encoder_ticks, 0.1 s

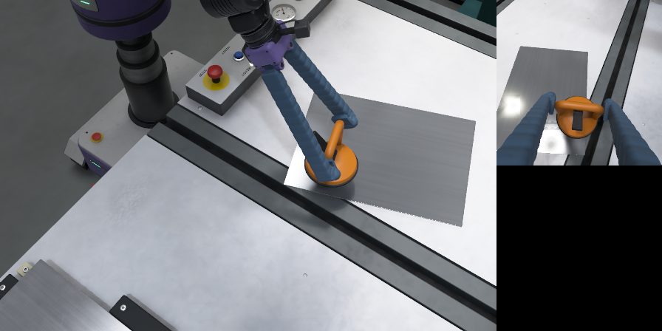R joints -71 45 100 -119 -19 -92, 212 874 153, -14 48 -87, 96 28 0, 114. Torso joints 225. Camera 860 1193 1153, -42 -37 -83, -60 80 -5
1245,2557,3189,693,1827,1006,114,225

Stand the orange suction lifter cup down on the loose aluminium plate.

1213,2573,3166,694,1812,998,104,225
